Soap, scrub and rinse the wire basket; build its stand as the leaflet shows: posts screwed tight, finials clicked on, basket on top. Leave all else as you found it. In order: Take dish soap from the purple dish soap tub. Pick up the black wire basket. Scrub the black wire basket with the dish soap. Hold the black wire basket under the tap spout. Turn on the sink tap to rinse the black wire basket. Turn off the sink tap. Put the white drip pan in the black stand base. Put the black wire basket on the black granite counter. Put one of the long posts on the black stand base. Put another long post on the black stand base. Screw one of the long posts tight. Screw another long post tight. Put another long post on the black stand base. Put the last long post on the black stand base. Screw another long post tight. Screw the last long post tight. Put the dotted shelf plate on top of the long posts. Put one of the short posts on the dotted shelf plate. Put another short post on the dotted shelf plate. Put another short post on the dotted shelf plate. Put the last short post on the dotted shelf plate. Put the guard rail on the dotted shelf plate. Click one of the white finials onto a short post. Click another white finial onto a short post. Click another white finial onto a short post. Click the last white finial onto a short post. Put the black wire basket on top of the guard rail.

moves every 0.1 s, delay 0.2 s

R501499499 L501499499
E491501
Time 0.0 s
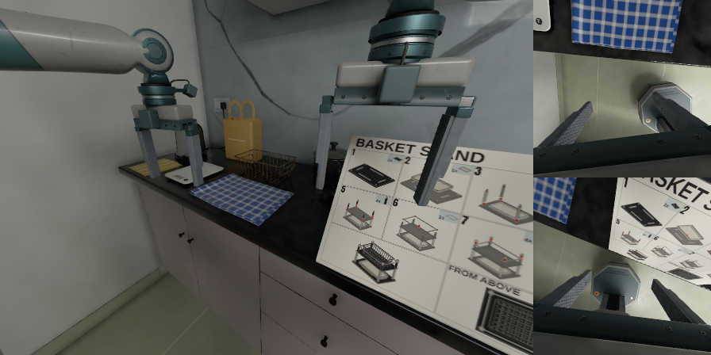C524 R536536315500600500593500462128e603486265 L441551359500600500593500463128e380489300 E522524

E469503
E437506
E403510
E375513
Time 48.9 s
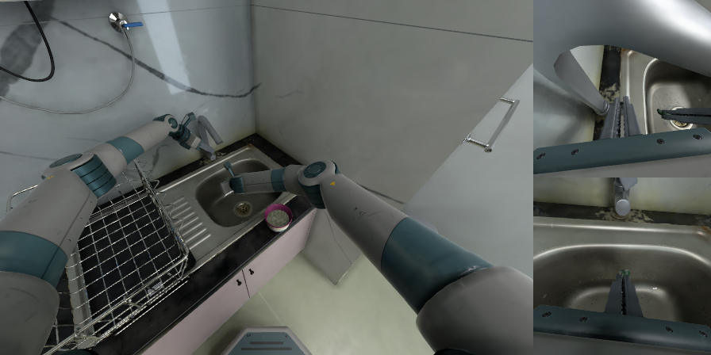C546 R448682415462567564586500551003e533591328 L430650438540580545575500434007e390580324 E500546

hold
hold
hold
hold
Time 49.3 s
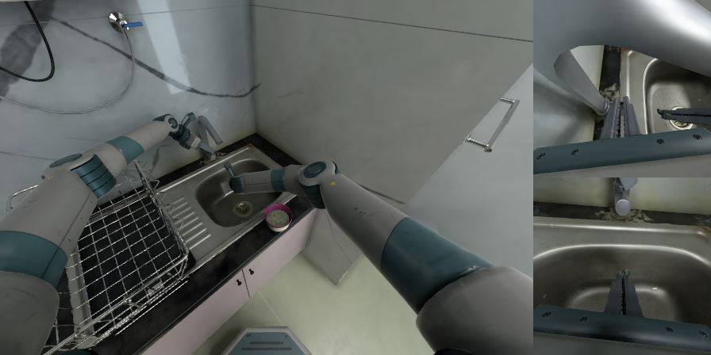C546 R448682415462567564586500551003e533591328 L430650438540580545575500434007e390580324 E500546

hold
hold
hold
hold
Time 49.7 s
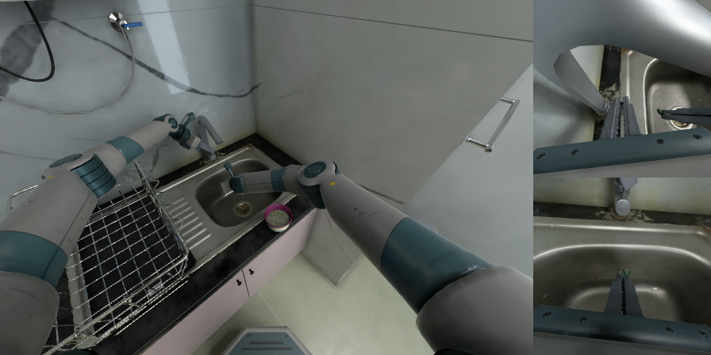C546 R448682415462567564586500551003e533591328 L430650438540580545575500434007e390580324 E500546

hold
hold
hold
hold
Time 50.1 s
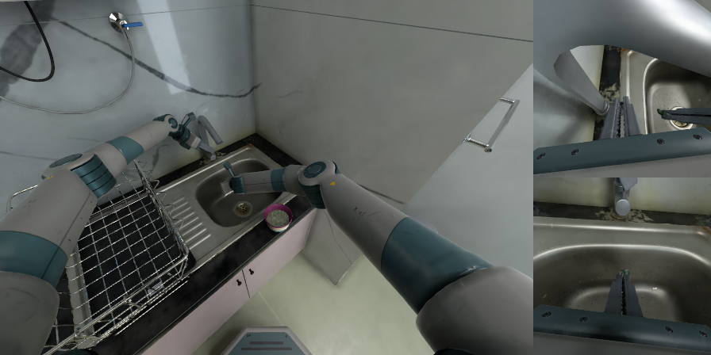C546 R448682415462567564586500551003e533591328 L430650438540580545575500434007e390580324 E500546

hold
hold
hold
hold
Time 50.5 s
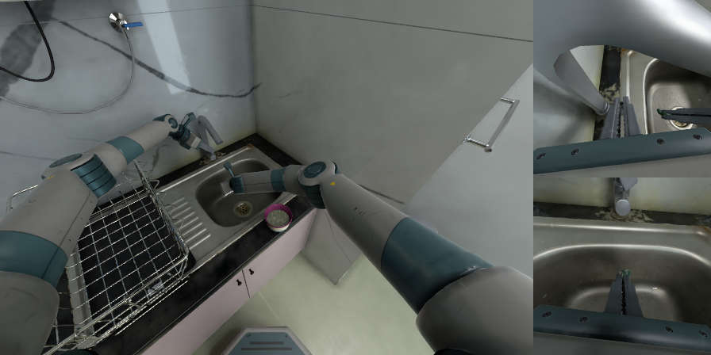C546 R448682415462567564586500551003e533591328 L430650438540580545575500434007e390580324 E500546

hold
hold
hold
hold
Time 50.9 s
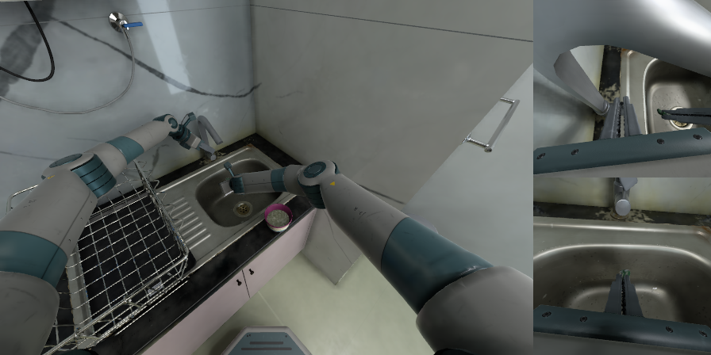C546 R448682415462567564586500551003e533591328 L430650438540580545575500434007e390580324 E500546

hold
hold
hold
R508486488 L493498491498500502511
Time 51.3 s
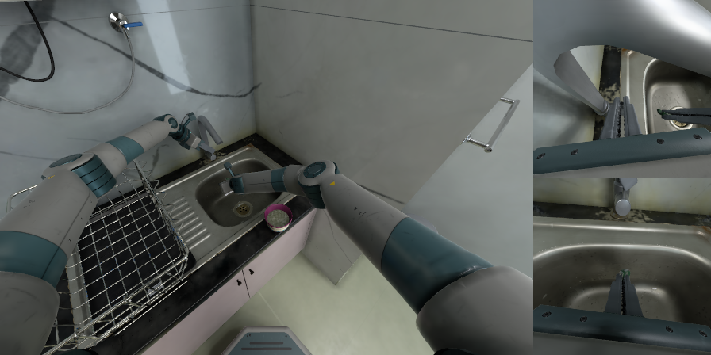C546 R448682415462567564586500551003e533591328 L430650438540580545575500434007e390580324 E500546

R516474479
R526459469e551468520
R532452462498500500500e556461519 L492497490
R536449458496500499500e554454517 L488487485
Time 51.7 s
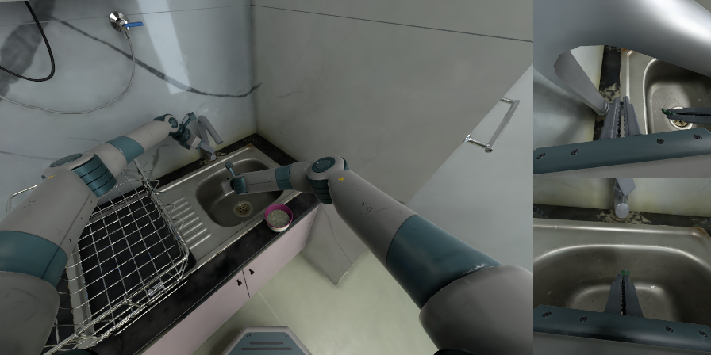C546 R452676410463567564586500550003e542586332 L430650438540580545575500433007e391580324 E500546

R538451454493501497500e549450513 L486474481e478484492
R541456454491502495500e544447509 L486466473499500501500
R544459453489502495500e540445506 L484462463
R546460452487503494500 L485462451498500501500
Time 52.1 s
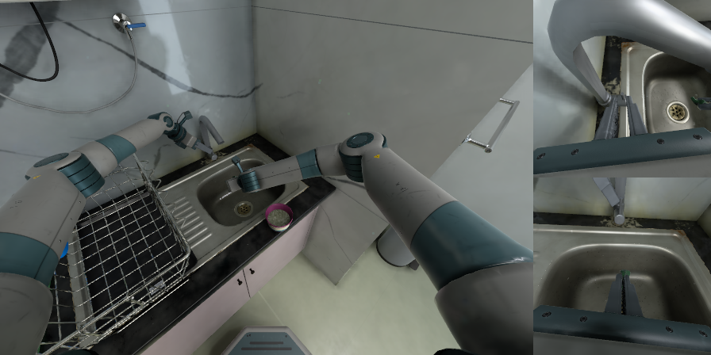C546 R464660397465571561587501549003e561571338 L426645434538581544575500434018e383576322 E500546

R546460450486503494500 L485464444498500501500
R547463448485503492500 L486467441498501501500
R548469446482504491500e528447495 L486469442498501501500
R548479447480504490500e520453494 L488474451498501501500
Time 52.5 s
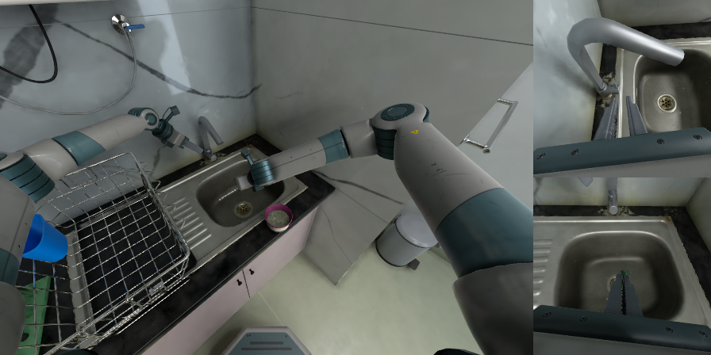C546 R478648382471581552589502546003e573554338 L420634418537583543575501434018e364569310 E500546

R547488448478505489500e515461494 L491480461
R545497451477505489500e513470494 L496487476
R543502454476506489500 L499493488
R541506456476506489500
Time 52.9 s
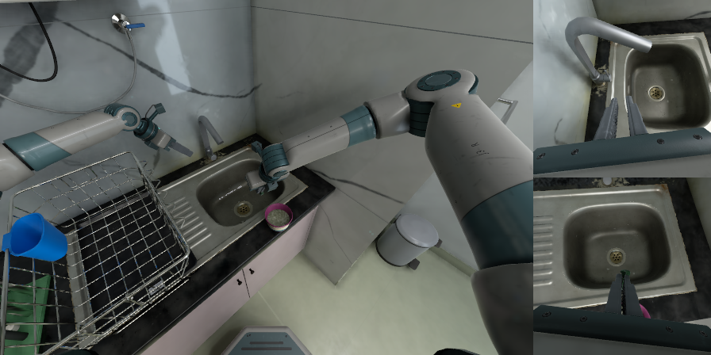C546 R493642365483593534591502542003e580540336 L416626405536583542575501434018e355565300 E500546

R539506458476505489500
R533506463479504490500
R527504469483504492500
R517502480
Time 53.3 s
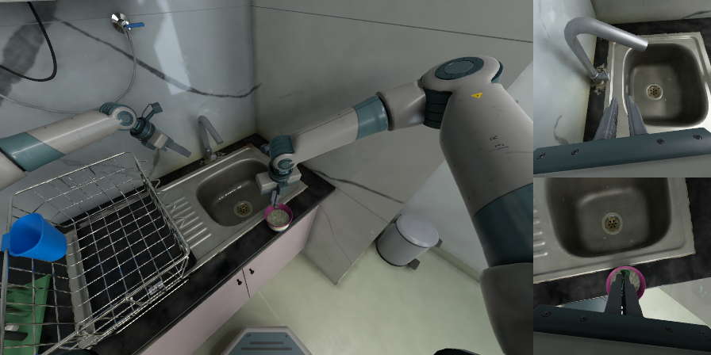C546 R506644352496599509593501536003e583536335 L416625404536584541575500434018e354564299 E500546

hold
R503500495498500499500
hold
hold
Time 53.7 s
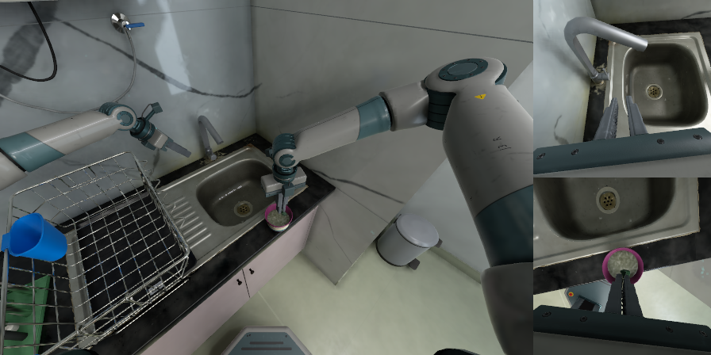C546 R510645347500600501594500533003e584537335 L416625404536584541575500434018e354564299 E500546

R501499499
hold
hold
R502499500
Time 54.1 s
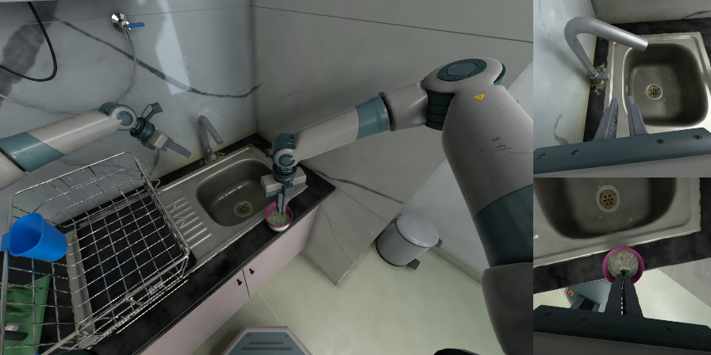C546 R510645347500600500594500534003e584537335 L416626404536584541575500434018e354564299 E500546

hold
R501500500
R501500500
hold
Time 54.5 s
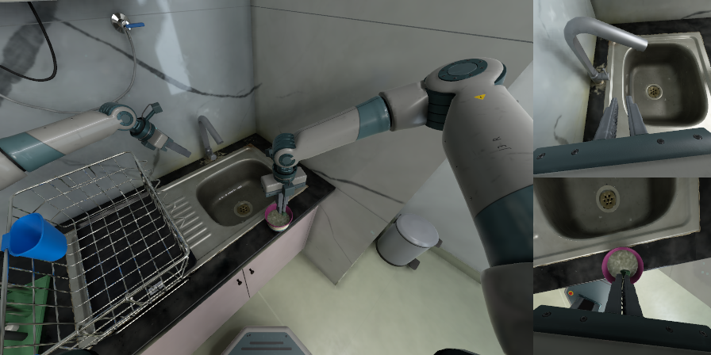C546 R510645347500600500594500534003e584537335 L416625404536584541575500434018e354564299 E500546

hold
hold
R501513499
R500527500e494517504
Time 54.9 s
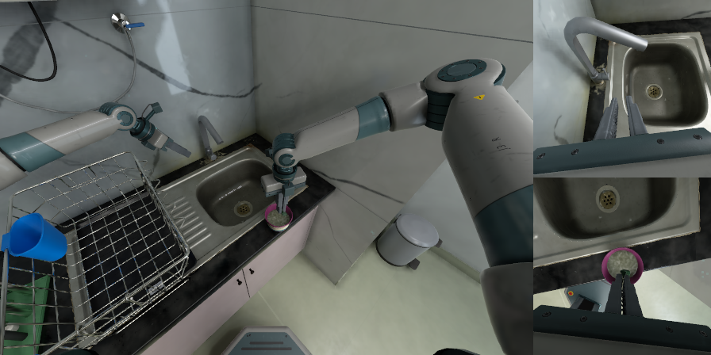C546 R510645347500600500594500534003e584537335 L416625404536584541575500434018e354564299 E500546

R500541500 L502499499
R500544500
R501539499
R501528499
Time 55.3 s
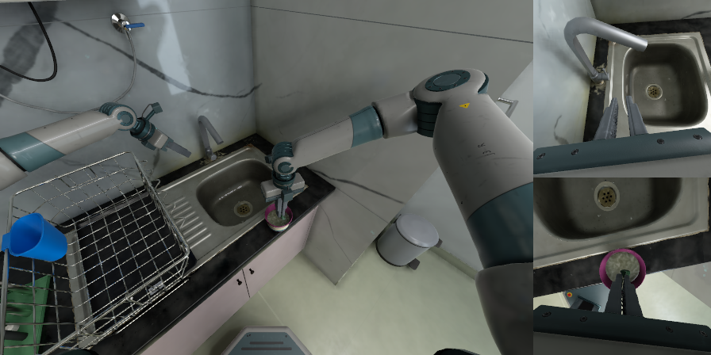C546 R510656348500600500594500534003e582544336 L417626404536584541575500434018e354564299 E500546

R504515504
R505506509
R503504513
R498504515
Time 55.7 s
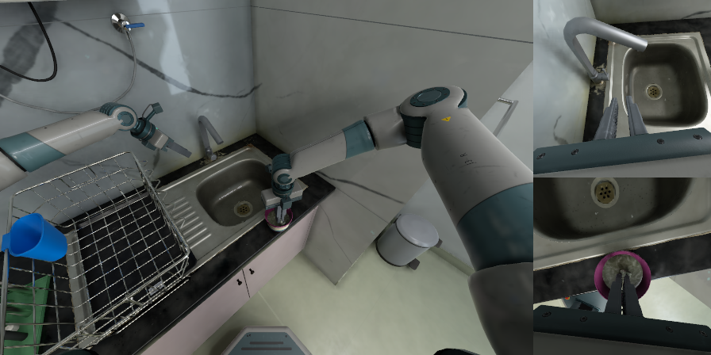C546 R510662349500600500594500534003e581549337 L417626404536584541575500434018e354564300 E500546

R491504511e486504503
R487503504
R487503496
R489503489
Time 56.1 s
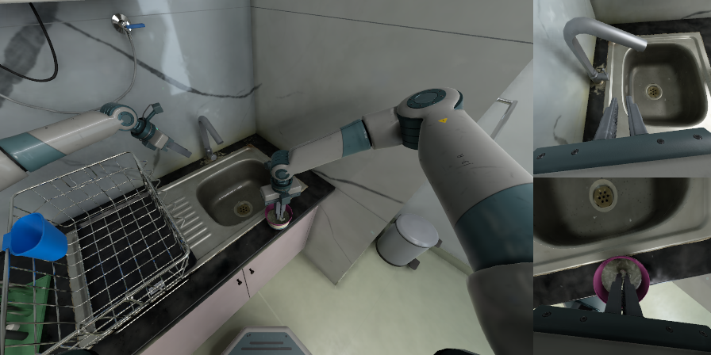C546 R508663353501600500594499534003e578550338 L417626404536584541575500434018e354564300 E500546

R495503485
R502503483
R511503487
R516503492
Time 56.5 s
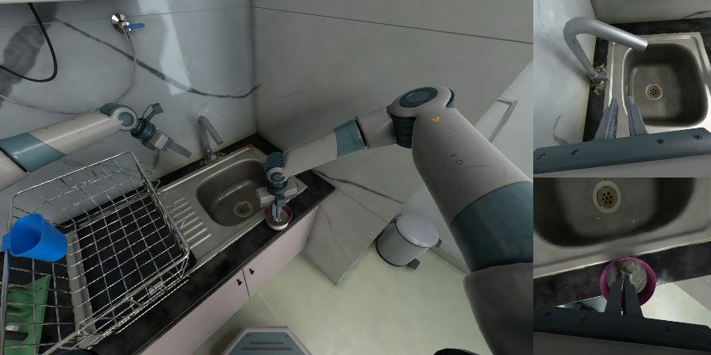C546 R506663350501600501594499534003e577549338 L417626404536584541575500434018e354564300 E500546

R516503500
R514503507
R507504512
R500504513e491504502 L501499500
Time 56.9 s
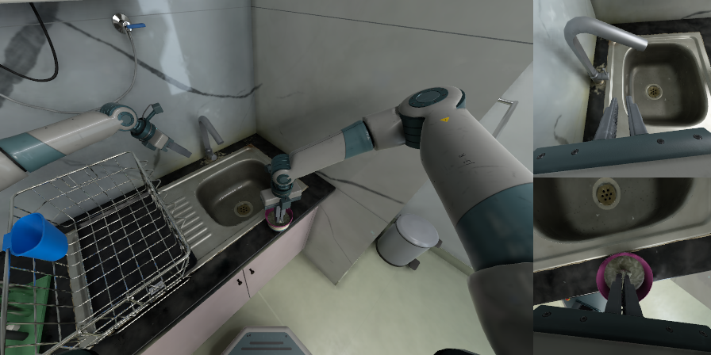C546 R510662349500600501594500534003e581550337 L417626404536584541575500434018e354564300 E500546

R492504510
R488503505
R487503497
R490503489
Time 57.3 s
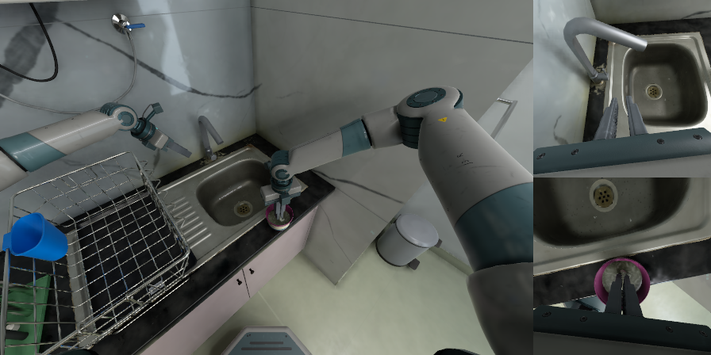C546 R508662353501600500594499534003e578550338 L416626404536584541575500434018e354564300 E500546

R496503484
R503503483
R510503486
R515503492
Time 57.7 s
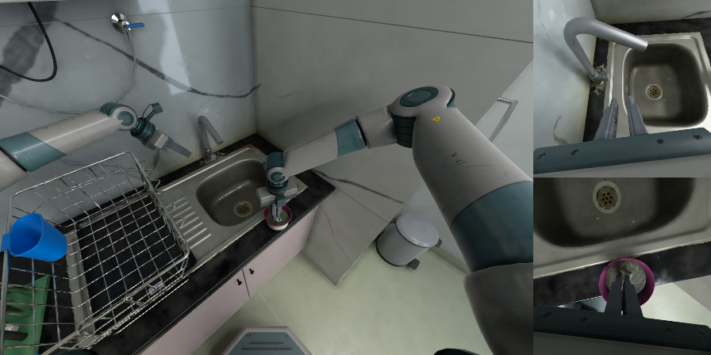C546 R506662350501600501594499534003e577549338 L417626404536584541575500434018e354564300 E500546

R516503500
R514504507
R507504512
R500504513e491503502
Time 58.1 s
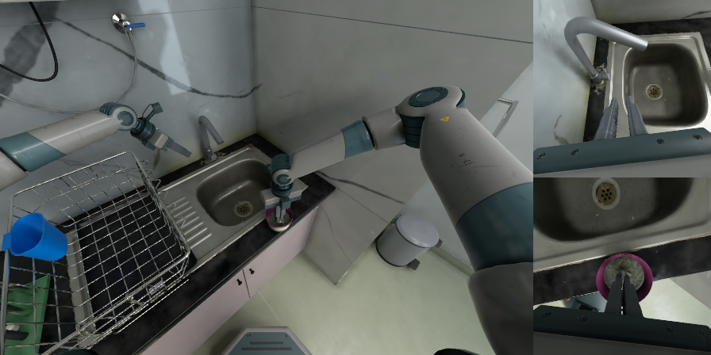C546 R510662349499600500594500534003e581549337 L417625404536584541575500434018e354564300 E500546

R493504510
R489503505
R495503503
R504503501
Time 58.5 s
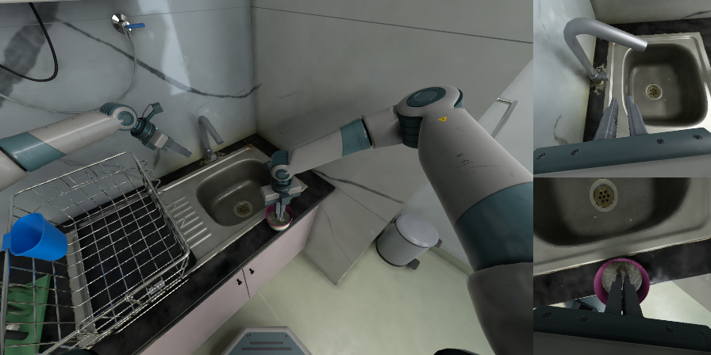C546 R508662353501600500594499534003e578549338 L417625404536584541575500434018e354564300 E500546

R511503496
R512503491
R508504486
R503504484
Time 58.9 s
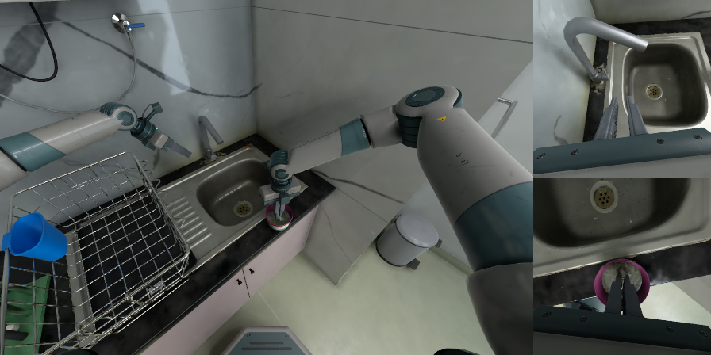C546 R510662352500600500594500534003e580549337 L417626404536584541575500434018e354564300 E500546

R496504485
R490503490
R487503497
R488503504
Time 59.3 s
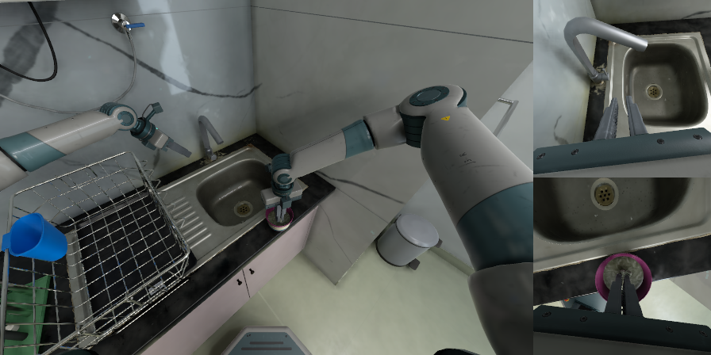C546 R509662349500600501594499534003e579549337 L417626404536584541575500434018e354564300 E500546

R493503510
R500503513e499503500
R508503511 Le502497503
R514503507
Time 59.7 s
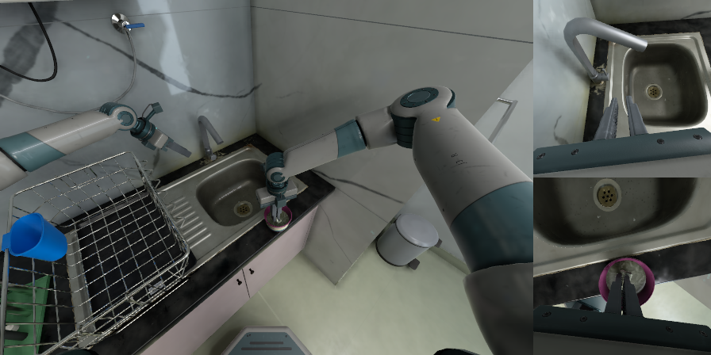C546 R506662351501600500594499534003e576549338 L416625404536584541575500434018e354564300 E500546

R516503499
R515504492
R510504486
R504504484
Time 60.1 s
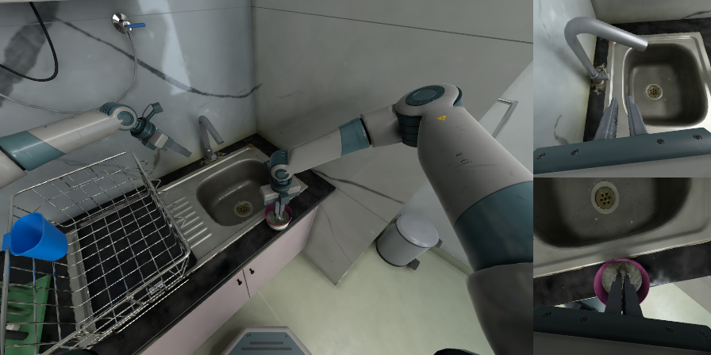C546 R509662352499600500594500534003e580548337 L417626404536584541575500434018e354563300 E500546

R496504485
R489503490
R487503497
R488503504
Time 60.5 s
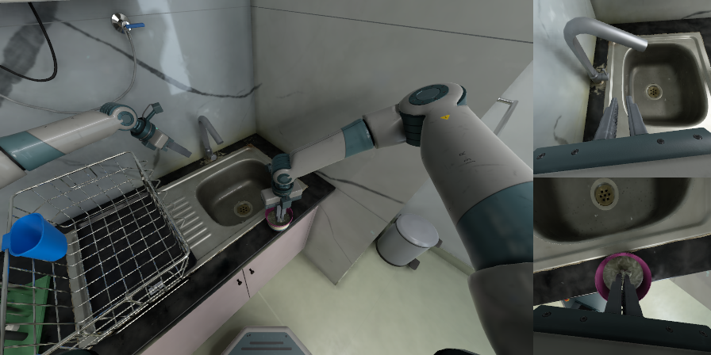C546 R508662348500600501594499534003e579548337 L417626404536584541575500434018e354563300 E500546

R494503510
R500503513
R508503512
R514503507
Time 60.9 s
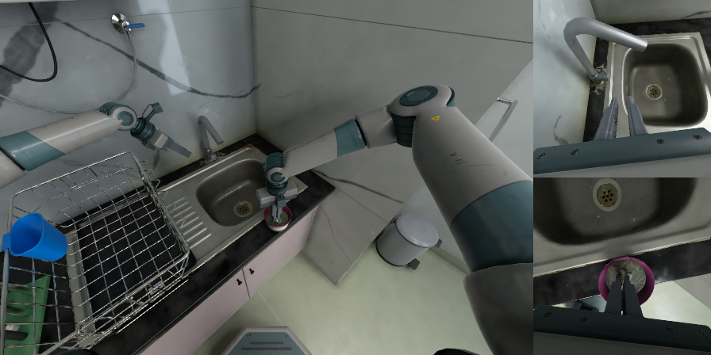C546 R506662351501600500594499534003e576549338 L416625404536584541575500434018e354563300 E500546

R516503499
R515504492
R510504487
R504502485
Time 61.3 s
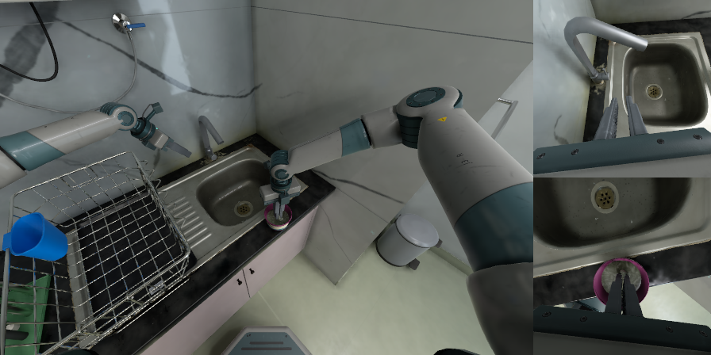C546 R509662352499600500594500534003e581549337 L417626404536584541575500434018e354563300 E500546

R497489491
R494476499e496484500
R494464503e497477499
R497461502e500476498
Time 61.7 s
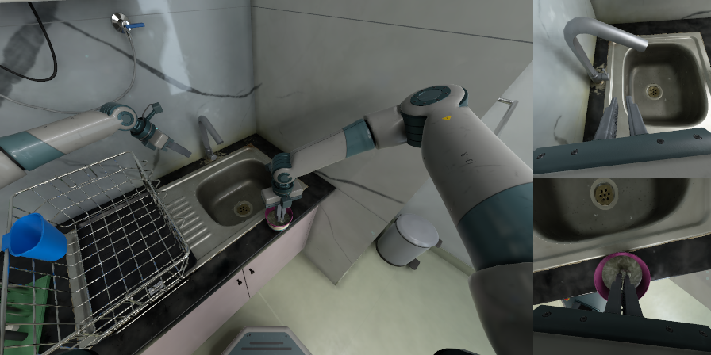C546 R509660349500600501594500534003e580547337 L417626404536584541575500434018e354563300 E500546

R500471499e502482498
R501484499
hold
hold
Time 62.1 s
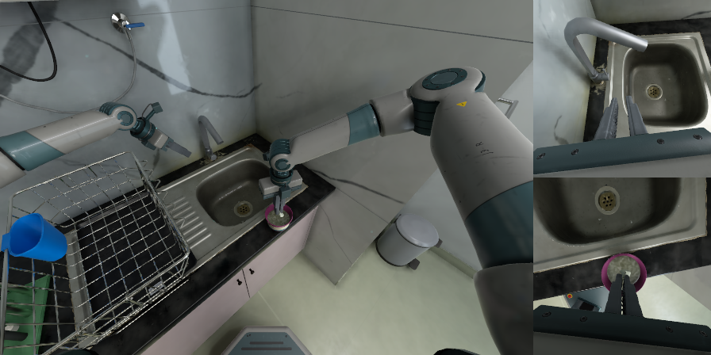C546 R508650350500600500594500534003e581540336 L417626404536584541575500434018e354563300 E500546

hold
hold
hold
R507488497502500505500 L508496497500505502518
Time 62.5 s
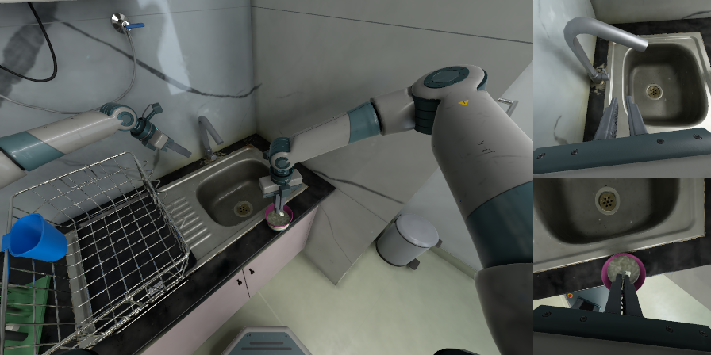C546 R508650350500600500594500534003e581540336 L417626404536584541575500434018e354563299 E500546

R514476496503499510500 L517494495500510504500
R523461494505498516500 L527491493500517506500
R529452492505497519500 L533489492500520507500
R531447491506497521500e584486458 L535488491500523508500
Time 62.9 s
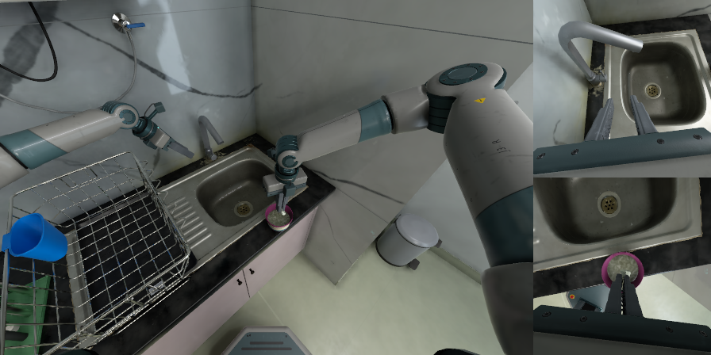C546 R512644349492600503594507535003e592537332 L421625403537585538568502427036e356563301 E500546

R531445491506496522500e583490451 L535489491500523508500
R530444492506496522500 L534489491501523508500
R530443492506496522500 L534489491501523508500
R531443492506497522500 L534489491500523508500
